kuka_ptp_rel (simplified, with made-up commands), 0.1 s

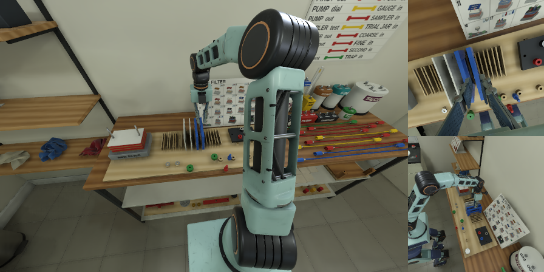R joints 11 30 25 87 -14 65 18, 559 60 174, 0 0 -100, -2 -100 0, 20. Torso joints 352. Base. Camera -1 124 638, 68 -9 -73, -14 -99 0

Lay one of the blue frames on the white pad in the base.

PTP_REL {A1 -0.08, A2 0.23, A3 -0.11, A4 0.41, A5 -0.12, A6 -0.63, A7 0.12}
